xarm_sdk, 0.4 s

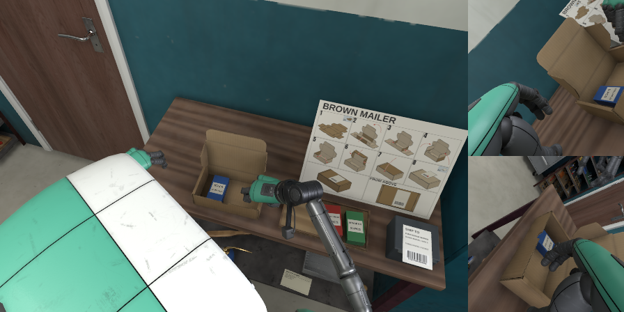R 476 -32 882, 35 4 -94, -5 100 3, 61, tips 15 9 125, 24 84 125, 6 85 125, -10 40 66, -21 39 59. L 429 283 953, 46 -8 -88, -77 46 -44, 43, tips 15 -17 124, 23 -75 125, 6 -76 125, -10 -40 66, -21 -39 60. Base. Camera -12 -122 1737, 57 21 -79, 33 -94 -1
right.set_servo_cartesian([476.3, -32.4, 882.0, 178.3, 20.3, -178.0])
right.set_gripper_position(539)
right.move_thumb(15.4, 8.5, 124.6)
right.move_index(23.8, 84.3, 125.4)
right.move_middle(6.0, 84.7, 125.3)
right.move_ring(-9.9, 40.1, 65.7)
right.move_little(-21.5, 38.7, 59.3)
left.set_servo_cartesian([428.5, 282.6, 953.3, -153.5, 8.9, -116.5])
left.set_gripper_position(381)
left.move_thumb(14.7, -17.5, 124.4)
left.move_index(23.5, -75.3, 125.0)
left.move_middle(6.2, -75.7, 125.3)
left.move_ring(-9.5, -39.9, 66.1)
left.move_little(-21.3, -39.1, 59.6)
base.move(0.0, 0.0, 0.0)

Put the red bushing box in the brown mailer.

right.set_servo_cartesian([492.3, -137.6, 875.5, 179.2, 19.9, -172.7])
right.set_gripper_position(540)
right.move_thumb(15.3, 8.8, 124.6)
right.move_index(23.7, 84.8, 125.2)
right.move_middle(6.0, 84.9, 125.0)
right.move_ring(-10.0, 40.4, 65.3)
right.move_little(-21.2, 38.6, 59.2)
left.set_servo_cartesian([428.9, 282.3, 953.1, -153.5, 8.9, -116.4])
left.set_gripper_position(377)
left.move_thumb(14.8, -17.6, 124.4)
left.move_index(23.4, -74.6, 125.0)
left.move_middle(6.5, -75.1, 125.2)
left.move_ring(-9.6, -40.0, 66.2)
left.move_little(-21.0, -39.2, 59.0)
